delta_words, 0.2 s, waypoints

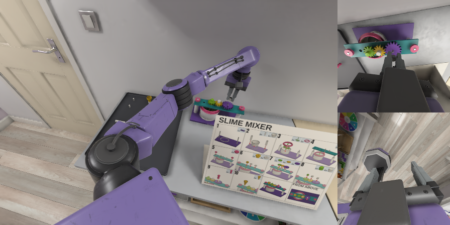R 451 408 -242, 0 100 0, 53 0 -85, 94. L 313 482 566, 0 100 0, 85 0 -53, 14. Base. Head 58 46. Camera 647, 0 72 69, 100 0 0

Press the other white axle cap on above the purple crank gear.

R left 1 away 1 L left 1 down 3 away 2 tipaway 0 close 14 B500500500 E499500
